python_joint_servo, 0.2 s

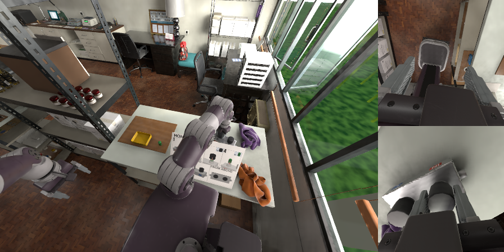R joints 104 65 12 67 0 36 -165, -60 -670 74, 0 0 -100, 88 -48 0, 46. L joints -29 35 3 88 0 55 29, 459 -35 313, 0 0 -100, 0 -100 0, 94. Torso joints 864. Base. Head -69 52. Camera -33 -75 874, 22 -58 -79, -93 -36 0
right.servo_j([1.816, 1.128, 0.213, 1.170, 0.002, 0.631, -2.885])
right.gripper.move(0.046)
left.servo_j([-0.504, 0.604, 0.049, 1.528, 0.001, 0.962, 0.504])
left.gripper.move(0.094)
torso.move(0.864)
base.move(0.000, 0.000, 0.000)
head.move(-1.202, 0.901)

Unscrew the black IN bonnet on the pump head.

right.servo_j([1.815, 1.128, 0.213, 1.168, 0.002, 0.635, -2.757])
right.gripper.move(0.059)
left.servo_j([-0.505, 0.605, 0.049, 1.528, 0.001, 0.961, 0.504])
head.move(-1.199, 0.900)
